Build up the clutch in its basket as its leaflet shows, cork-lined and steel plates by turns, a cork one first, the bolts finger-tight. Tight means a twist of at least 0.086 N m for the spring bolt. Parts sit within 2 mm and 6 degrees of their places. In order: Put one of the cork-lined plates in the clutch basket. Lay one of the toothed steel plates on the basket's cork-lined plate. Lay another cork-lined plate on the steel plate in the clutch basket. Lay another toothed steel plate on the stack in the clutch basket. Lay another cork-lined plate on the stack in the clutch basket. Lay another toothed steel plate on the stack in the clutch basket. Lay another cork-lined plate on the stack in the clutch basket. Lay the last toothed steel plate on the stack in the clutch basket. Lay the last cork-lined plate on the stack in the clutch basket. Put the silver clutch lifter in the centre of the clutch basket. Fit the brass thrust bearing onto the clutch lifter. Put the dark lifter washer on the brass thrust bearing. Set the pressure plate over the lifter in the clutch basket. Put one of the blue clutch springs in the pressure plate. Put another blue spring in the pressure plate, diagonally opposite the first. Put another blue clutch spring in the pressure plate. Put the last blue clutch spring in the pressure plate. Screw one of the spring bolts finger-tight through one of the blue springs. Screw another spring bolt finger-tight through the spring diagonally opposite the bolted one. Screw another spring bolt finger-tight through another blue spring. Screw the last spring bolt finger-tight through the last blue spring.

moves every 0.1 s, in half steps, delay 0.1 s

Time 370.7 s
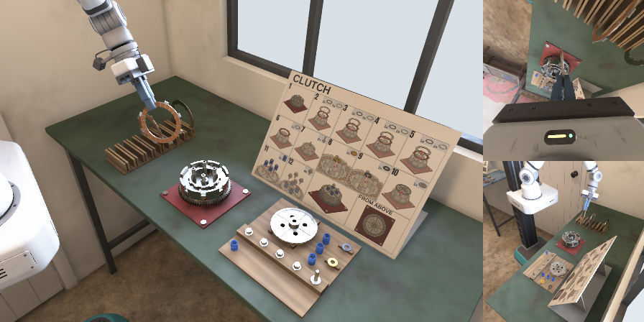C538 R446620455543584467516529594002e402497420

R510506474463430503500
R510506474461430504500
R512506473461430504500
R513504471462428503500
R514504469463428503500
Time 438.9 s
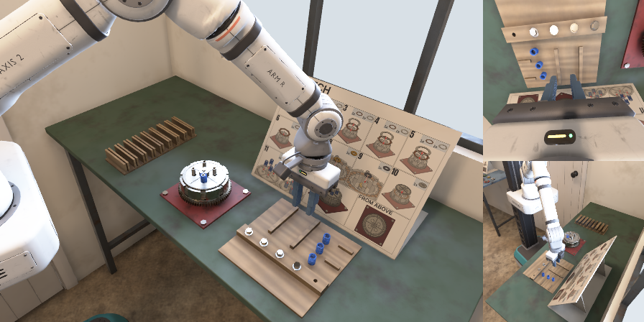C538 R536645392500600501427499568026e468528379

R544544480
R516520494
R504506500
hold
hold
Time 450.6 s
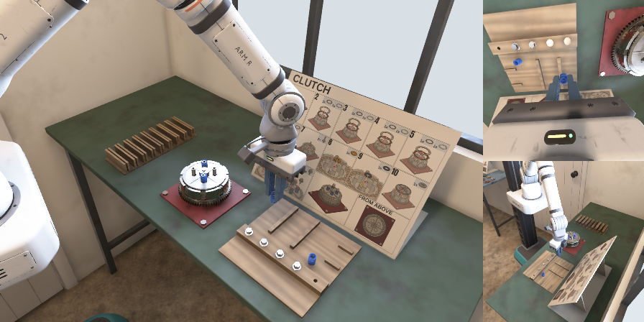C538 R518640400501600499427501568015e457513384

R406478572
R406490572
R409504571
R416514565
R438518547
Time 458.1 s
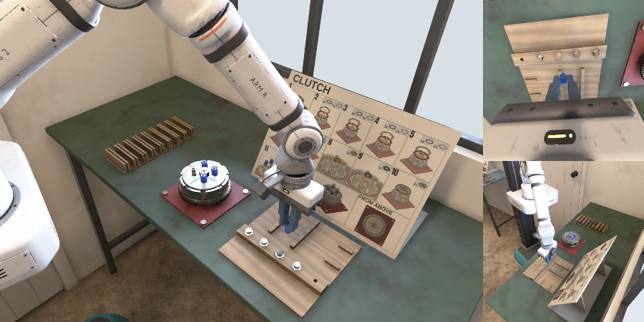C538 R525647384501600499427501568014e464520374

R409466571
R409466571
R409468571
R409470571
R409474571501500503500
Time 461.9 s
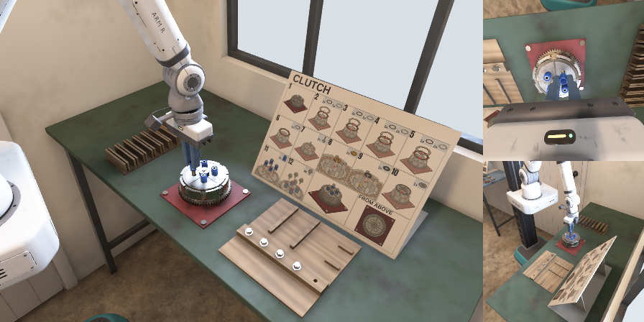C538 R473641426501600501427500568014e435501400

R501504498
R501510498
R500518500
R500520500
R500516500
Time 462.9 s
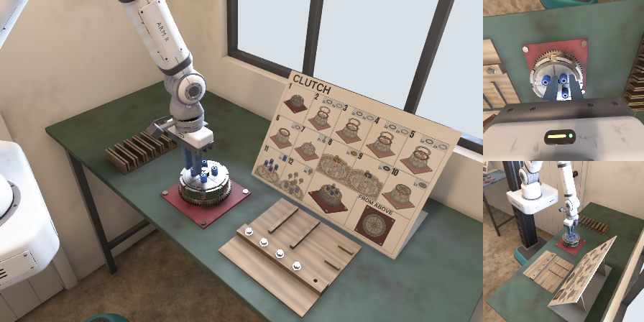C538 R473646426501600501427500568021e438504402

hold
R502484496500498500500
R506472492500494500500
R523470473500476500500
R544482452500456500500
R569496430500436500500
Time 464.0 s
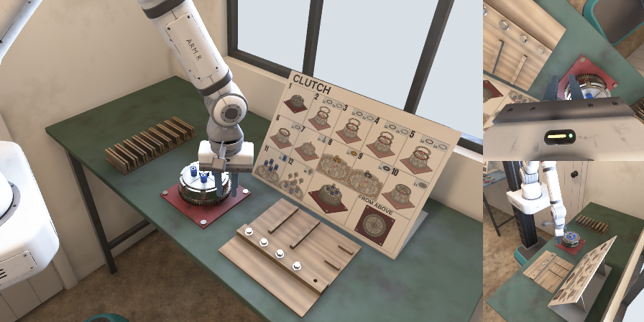C538 R496645400500600501400500496021e448505386

R555560441498460499500
R533544466498478499500
R512522488
hold
hold
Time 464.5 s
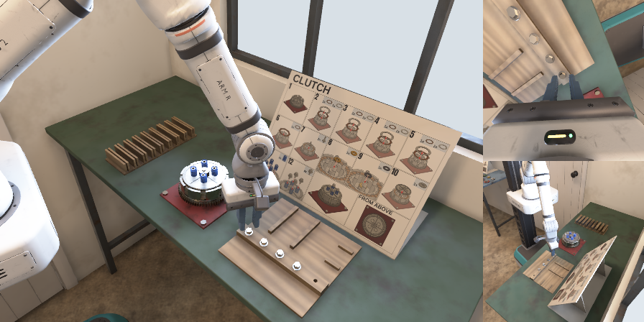C538 R507656389499600500404499471021e461517380

hold
hold
R500506500
R500510500
R502518501
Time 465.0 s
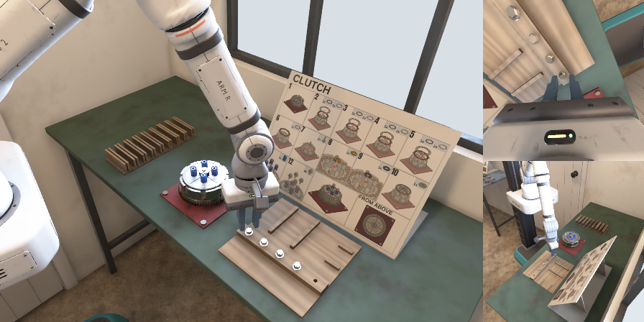C538 R506657389500600500404500471021e461517380

R502522501
R501520503
R502514501
R502506501
R500502500
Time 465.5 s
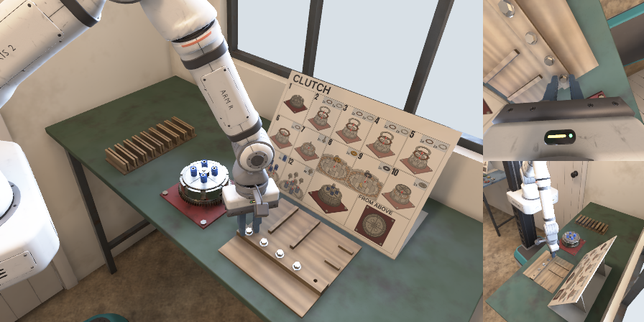C538 R507661389500600500404500471021e463520381

hold
R498500499500500500478
hold
hold
hold
hold
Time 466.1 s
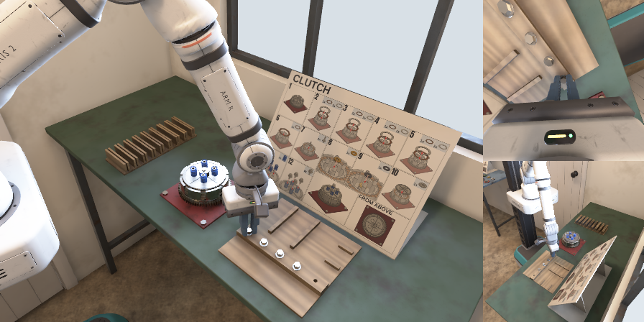C538 R507661389500600500404500471011e463521381

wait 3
R499484502
R497466503500496500500
R487446514501482498500
R472436529502464501500
R456426548500444500500
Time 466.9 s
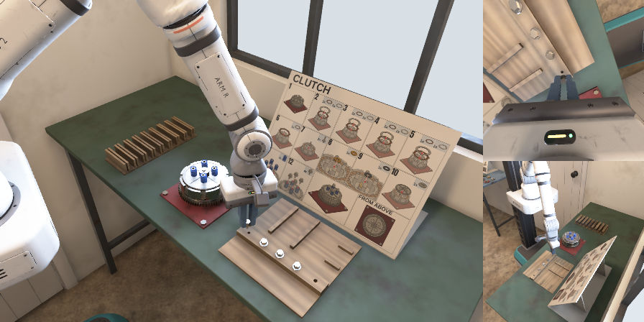C538 R505654391500600500407500463010e460516381

R442424562500428500500
R433430571500418500500
R429444576501418503500
R427470579501420503500
R430494578502426501500
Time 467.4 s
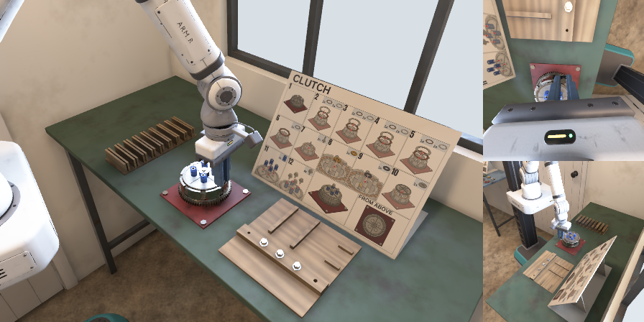C538 R490637408500600500448500415010e443501388

R444510561502444501500
R462510540502464501500
R483506519500482500500
R495502506
hold
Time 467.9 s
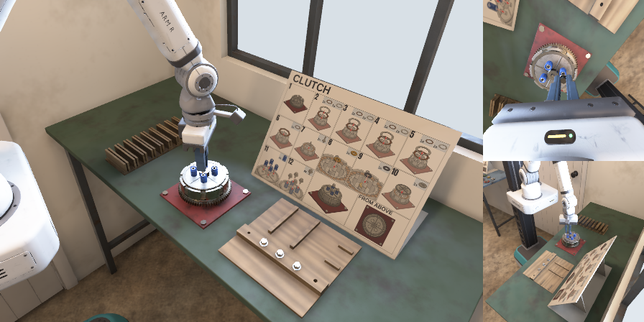C538 R479638420500600500483500401010e437500396

hold
hold
hold
R500506500
R500512500
R500516500
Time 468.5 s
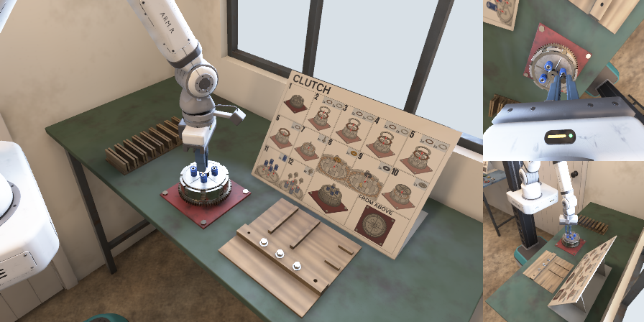C538 R479639420500600500483500402010e438500396

R500518500
R501516498
R503510499
R500504500501500498500
hold
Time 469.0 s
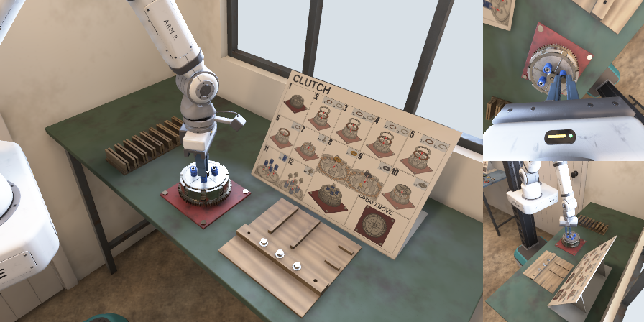C538 R479642420500600500483500402010e440502397

hold
R500504500500546500500
R500504500500592500500
R500504500500618500500
R500504500500620500500
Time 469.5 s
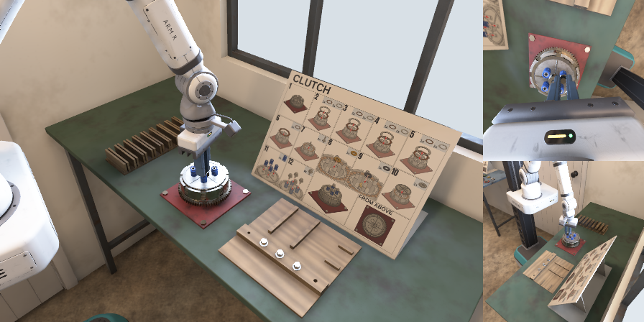C538 R479642420501600500446500416010e440502397

R500504500500620500500
R500502500500620500500
R500502500500620500500
R500502500500620500500
R500502500500620500500
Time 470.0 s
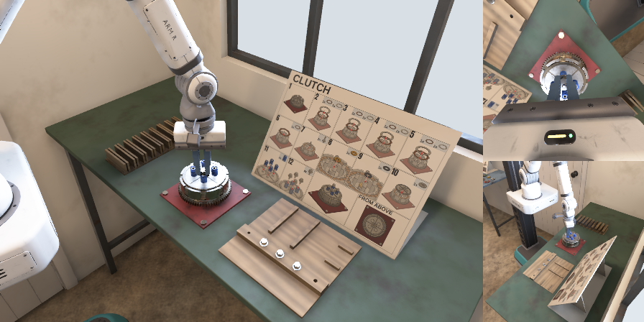C538 R479642420501600500400501505010e440502397

R502502501500620500500
R502502501500620500500
R502502501500620500500
R502502501500620500500
R503502499500620500500
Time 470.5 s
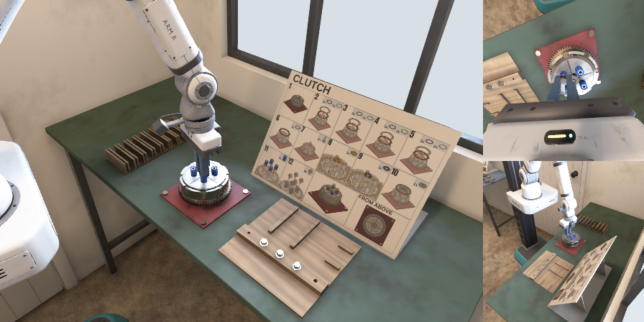C538 R479642420501600500454500589010e440502397

R503500499500620500500
R503500499500620500500
R503500499500620500500
R503500499500620500500
R503500499500620500500
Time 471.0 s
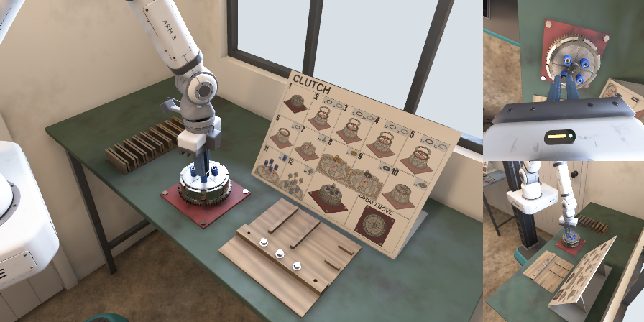C538 R479642420501600500553499585010e440502397

R501500498500620500500
R501500498500620500500
R501498498500620500500
R501498498500620500500
R501498498500618500500
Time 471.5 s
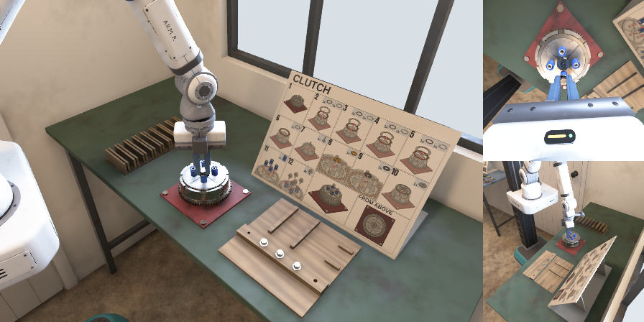C538 R479642420501600500600499496010e440502397

R501498498500608500500
R501498498500590500510
R501498498500554500509
hold
R500500500499504502500
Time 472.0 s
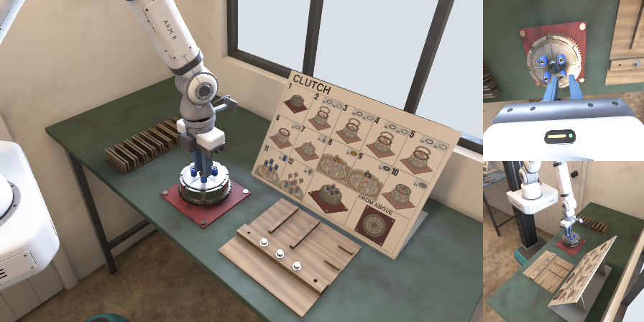C538 R480642420501600501573500431020e440502397

hold
hold
hold
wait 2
R500498500501454498500
R500498500501406498500
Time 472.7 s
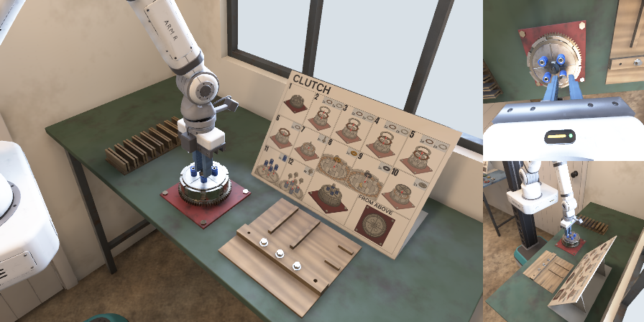C538 R480642420500600500571500430019e440502397

R498498499500382500500
R498500499500382500500
R500500500500382500500
R500500500500382500500
R500500500500382500500
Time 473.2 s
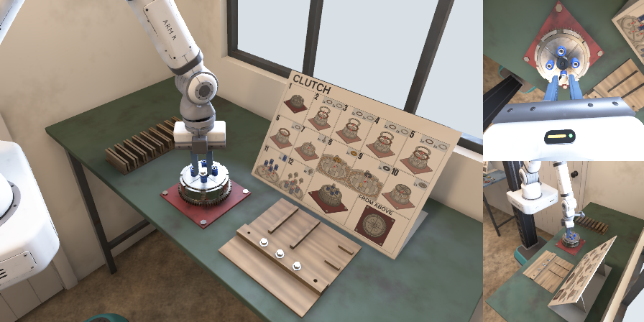C538 R479642420501600500599499515019e440502397

R500500500500382500500
R500498500500380500500
R500498500500380500500
R500500500500382500500
R500500500500382500500
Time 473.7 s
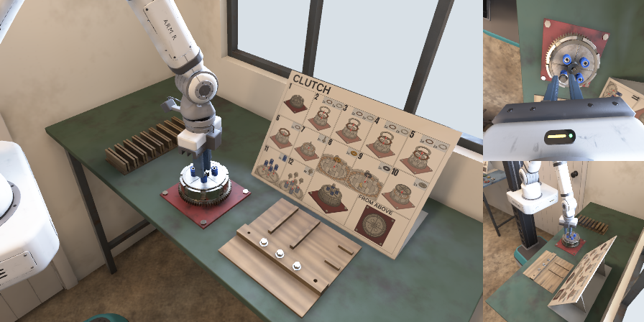C538 R480642420501600500536499593019e440502397

R500500500500382500500
R500498500500382500500
R500498500500382500500
R500500500500380500500
R498500499500380500500
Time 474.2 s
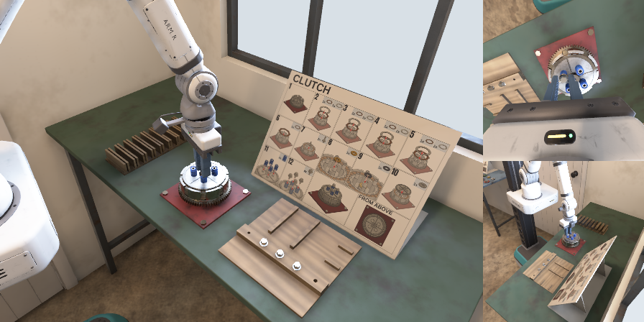C538 R480642420501600500438500579019e440502397

R498500499500382500500
R500498500500382500500
R500498500500382500500
R500500500500380500500
R500500500501380498500
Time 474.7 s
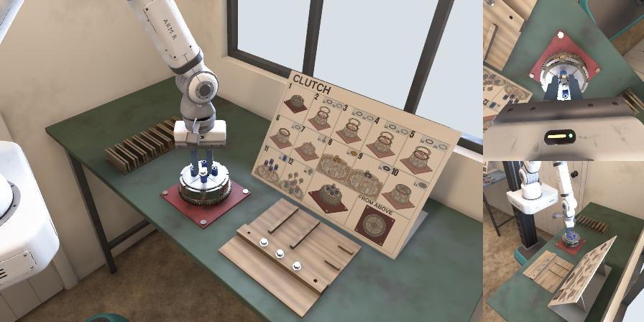C538 R479642420500600500401500486019e440502397

R500500500501382498500
R501498498500386500500
R501498498500402500500
R500500500500426500480
R500500500500458500500
